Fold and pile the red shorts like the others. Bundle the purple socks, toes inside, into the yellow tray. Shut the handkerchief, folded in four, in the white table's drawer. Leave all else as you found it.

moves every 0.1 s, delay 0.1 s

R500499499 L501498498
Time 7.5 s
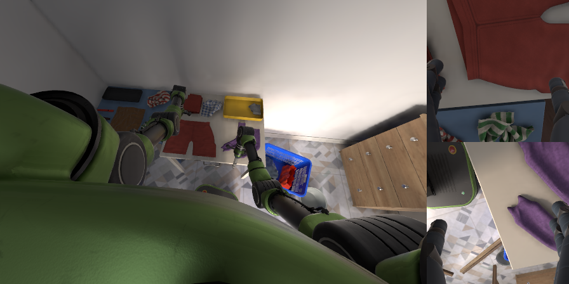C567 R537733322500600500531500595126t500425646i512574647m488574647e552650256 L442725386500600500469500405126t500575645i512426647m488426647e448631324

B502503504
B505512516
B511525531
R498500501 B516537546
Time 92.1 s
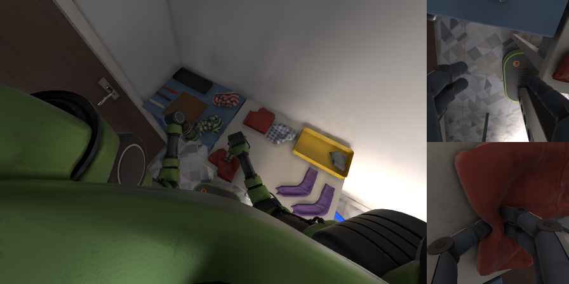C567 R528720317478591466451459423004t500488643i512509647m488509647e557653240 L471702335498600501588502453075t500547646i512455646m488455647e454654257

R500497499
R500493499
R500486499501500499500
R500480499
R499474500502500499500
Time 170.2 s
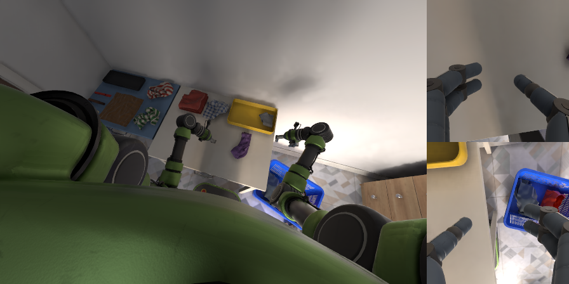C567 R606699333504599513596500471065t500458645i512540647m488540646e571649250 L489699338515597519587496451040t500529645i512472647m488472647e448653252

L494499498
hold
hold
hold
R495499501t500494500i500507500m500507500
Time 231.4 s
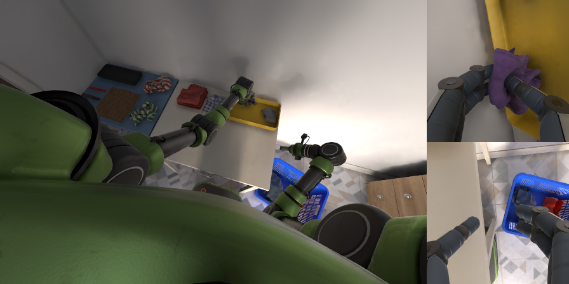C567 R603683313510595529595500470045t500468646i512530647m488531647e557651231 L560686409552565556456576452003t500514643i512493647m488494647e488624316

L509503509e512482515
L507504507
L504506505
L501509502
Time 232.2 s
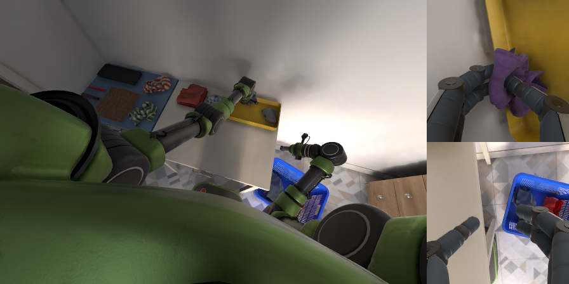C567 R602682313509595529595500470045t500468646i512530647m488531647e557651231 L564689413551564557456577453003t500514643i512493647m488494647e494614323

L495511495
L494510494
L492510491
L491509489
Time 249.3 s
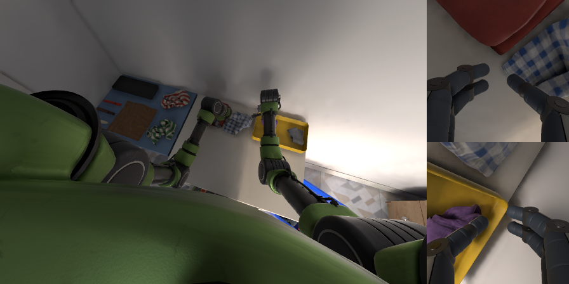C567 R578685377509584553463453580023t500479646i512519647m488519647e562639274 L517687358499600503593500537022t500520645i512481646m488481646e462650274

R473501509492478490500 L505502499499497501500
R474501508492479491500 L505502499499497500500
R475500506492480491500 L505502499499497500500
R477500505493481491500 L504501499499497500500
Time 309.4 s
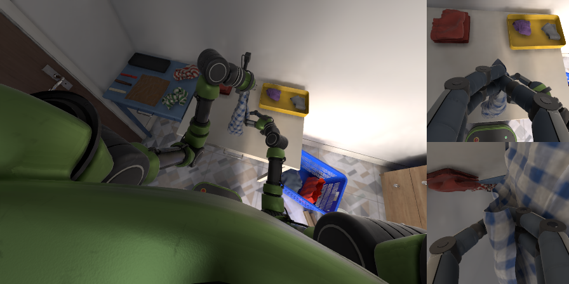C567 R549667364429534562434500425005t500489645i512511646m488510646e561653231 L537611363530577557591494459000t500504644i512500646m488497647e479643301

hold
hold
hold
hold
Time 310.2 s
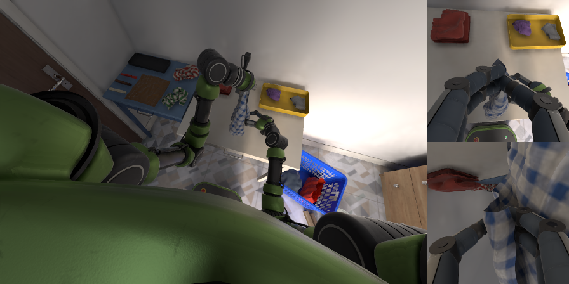C567 R549667364429534562434500425006t500488645i512512647m488511646e561653231 L537611363530577557591494459000t500504644i512500646m488497647e479643301

hold
hold
hold
hold
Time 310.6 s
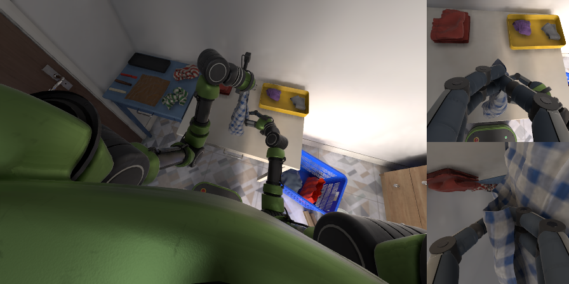C567 R549667364429534562434500425007t500487646i512512647m488511646e561653231 L537611363530577557591494459000t500504644i512500646m488497647e479643301

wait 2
R501499499
R502499498t500499500i500501500m500502501
R505498496t500496500i500504500m500505501
R506498495t500493500i500507500m500508501
R508498494m500507500
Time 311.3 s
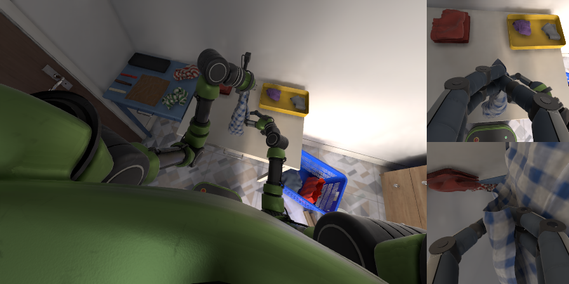C567 R550667364429534562434500425010t500486646i512513647m488512647e561653231 L537611363530577557591494459000t500504644i512500646m488497647e479643301

R508498494
R509498494
R509498494
R509498493
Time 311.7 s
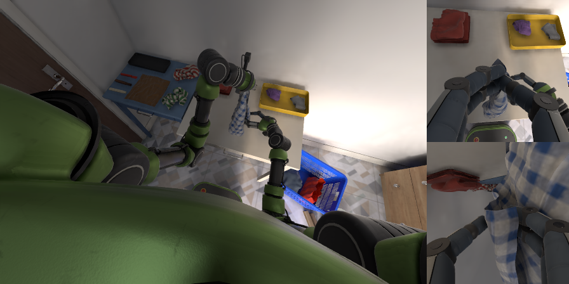C567 R552667362429534562434500425021t500480646i512519647m488519647e561653230 L537611363530577557591494459000t500504644i512500646m488497647e479643301

R509498493
R509498493
R508498494
R507498495
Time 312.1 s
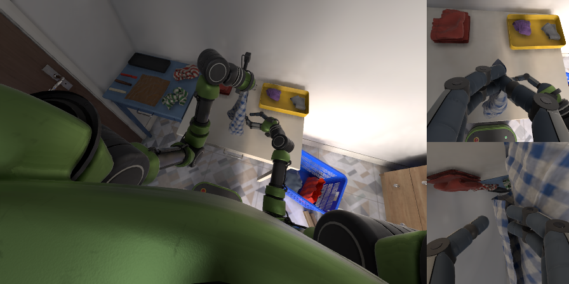C567 R555666361429534562434500425022t500480646i512519647m488519647e560653229 L537611363530577557591494459000t500504644i512500646m488497647e479643301

R505498496
R503499497
hold
hold
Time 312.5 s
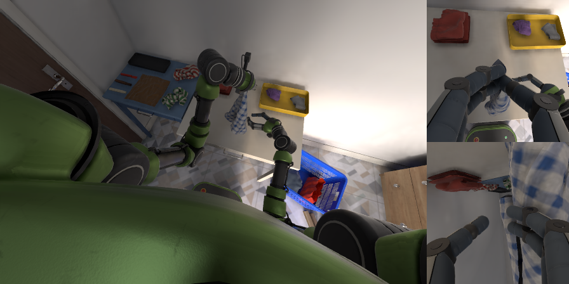C567 R557666359429534562434500425022t500480646i512519647m488519647e560653229 L537611363530577557591494459000t500504644i512500646m488497647e479643301

hold
hold
hold
hold
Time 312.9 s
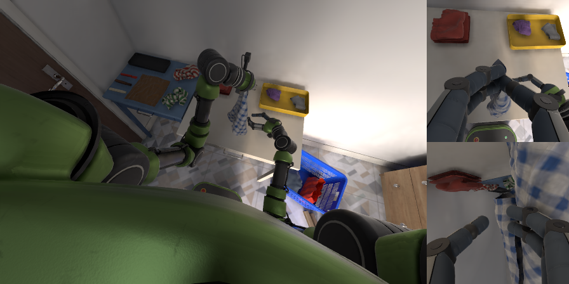C567 R557666359429534562434500425022t500480646i512519647m488519647e560653229 L537611363530577557591494459000t500504644i512500646m488497647e479643301

R498499501t500494500i500506500m500505500
R496500503t500487500i500513500m500513500
R493501505
R490502507
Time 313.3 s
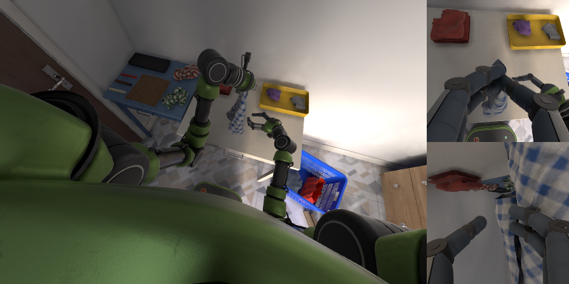C567 R557666360429534562434500425032t500475646i512524647m488524647e560653229 L537611363530577557591494459000t500504644i512500646m488497647e479643301

R488503508
R486502509
R485502509
R484500508
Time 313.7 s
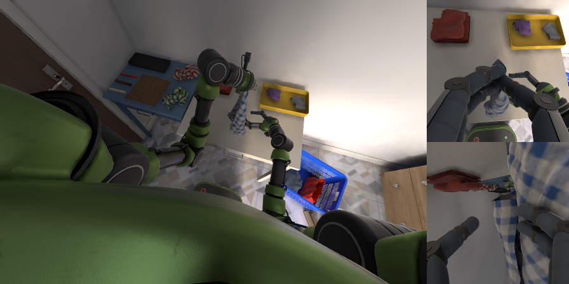C567 R554667362429534562434500425047t500467646i512532647m488532647e561653230 L537611363530577557591494459000t500504644i512500646m488497647e479643301

R484500507
R483500506
R483500506
R483501505
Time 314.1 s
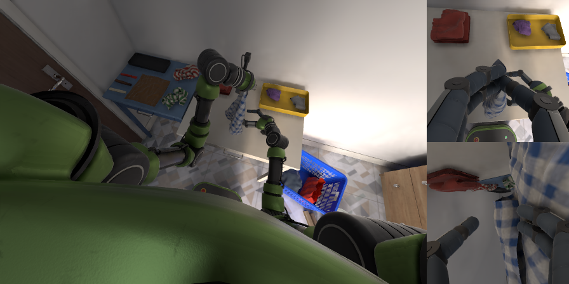C567 R549667365429534562434500425048t500467646i512532647m488532647e561653232 L537611363530577557591494459000t500504644i512500646m488497647e479643301

R483501504
R484501502
R486500501
R489500500
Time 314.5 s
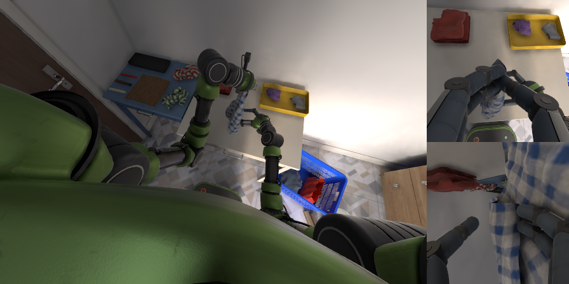C567 R544668367429534562434500425048t500467646i512532647m488532647e561653233 L537611363530577557591494459000t500504644i512500646m488497647e479643301

hold
hold
hold
hold
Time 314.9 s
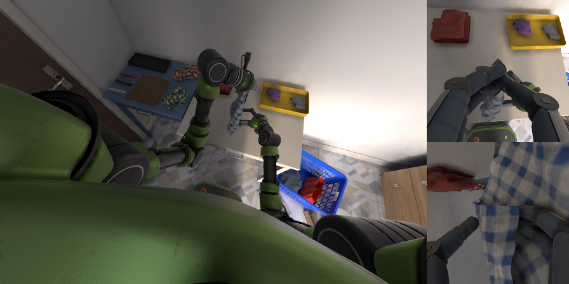C567 R541668367429534562434500425048t500467646i512532647m488532647e561653233 L537611363530577557591494459000t500504644i512500646m488497647e479643301

hold
hold
hold
hold
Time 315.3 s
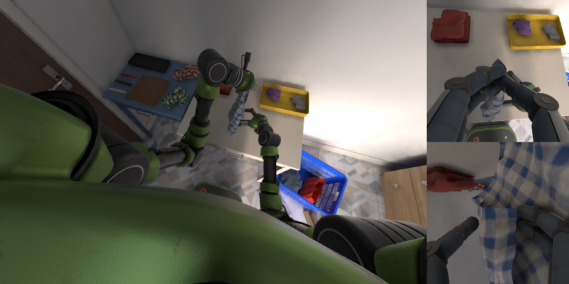C567 R541668367429534562434500425048t500467646i512532647m488532647e561653233 L537611363530577557591494459000t500504644i512500646m488497647e479643301

hold
hold
hold
hold
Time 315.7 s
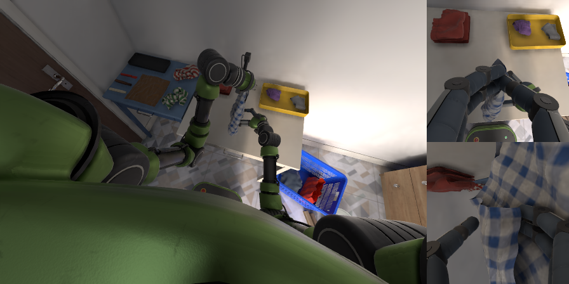C567 R541668367429534562434500425048t500467646i512532647m488532647e561653233 L537611363530577557591494459000t500504644i512500646m488497647e479643301

hold
hold
hold
hold
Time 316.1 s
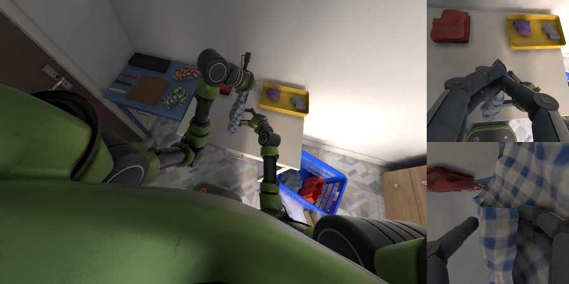C567 R541668367429534562434500425048t500467646i512532647m488532647e561653233 L537611363530577557591494459000t500504644i512500646m488497647e479643301

hold
hold
R501499500
R502499500
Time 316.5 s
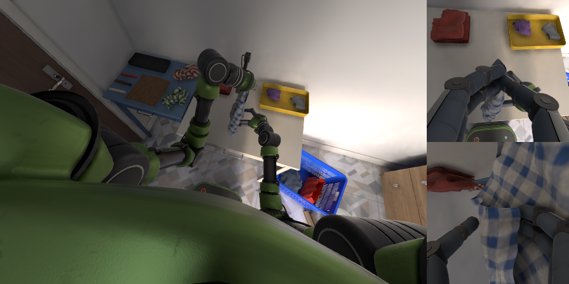C567 R541668367429534562434500425048t500467646i512532647m488532647e561653233 L537611363530577557591494459000t500504644i512500646m488497647e479643301

R505499501
R506499502
R508499503
R508499503
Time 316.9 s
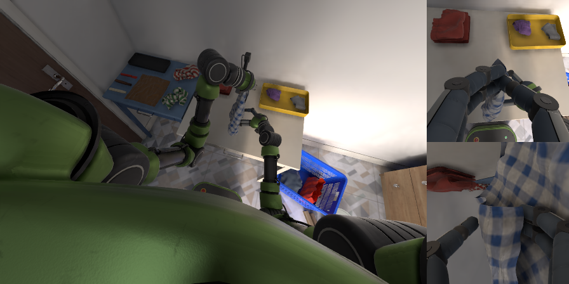C567 R542668367429534562434500425048t500467646i512532647m488532647e561653233 L537611363530577557591494459000t500504644i512500646m488497647e479643301

R509499503
R508499503
R508499503
R508499502
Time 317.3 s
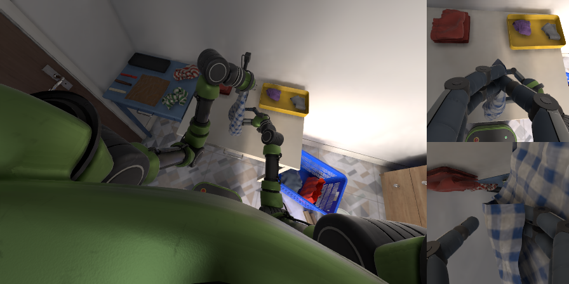C567 R545668369429534562434500425048t500467646i512532647m488532647e561653235 L537611363530577557591494459000t500504644i512500646m488497647e479643301

R507499502
R506499501
R503499501
hold
